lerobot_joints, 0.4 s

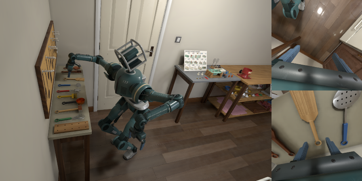R joints 118 101 -104 101 82 -94 28, 346 -575 63, 18 -10 -98, 47 88 0, 60. L joints 19 114 -27 114 109 -76 12, 317 471 58, 0 0 -100, 0 100 0, 110. Torso joints 240. Base. Camera 908 945 961, -61 -58 -54, -75 64 15
{"right_j1.pos": 118.2, "right_j2.pos": 100.6, "right_j3.pos": -104.0, "right_j4.pos": 100.8, "right_j5.pos": 81.8, "right_j6.pos": -94.2, "right_j7.pos": 27.5, "right_grip.pos": 54, "left_j1.pos": 19.3, "left_j2.pos": 114.3, "left_j3.pos": -26.9, "left_j4.pos": 114.4, "left_j5.pos": 108.9, "left_j6.pos": -75.8, "left_j7.pos": 12.4, "left_grip.pos": 100, "t1.pos": 239.9, "forward.pos": 0.0, "left.pos": 0.0, "turn_left.pos": 0.0}

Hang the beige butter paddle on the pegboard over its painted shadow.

{"right_j1.pos": 118.3, "right_j2.pos": 105.1, "right_j3.pos": -102.1, "right_j4.pos": 105.6, "right_j5.pos": 81.9, "right_j6.pos": -96.5, "right_j7.pos": 26.5, "right_grip.pos": 54, "left_j1.pos": 19.3, "left_j2.pos": 114.2, "left_j3.pos": -26.9, "left_j4.pos": 114.4, "left_j5.pos": 108.8, "left_j6.pos": -75.7, "left_j7.pos": 12.4, "left_grip.pos": 100, "t1.pos": 239.9, "forward.pos": 0.0, "left.pos": 0.0, "turn_left.pos": 0.0}
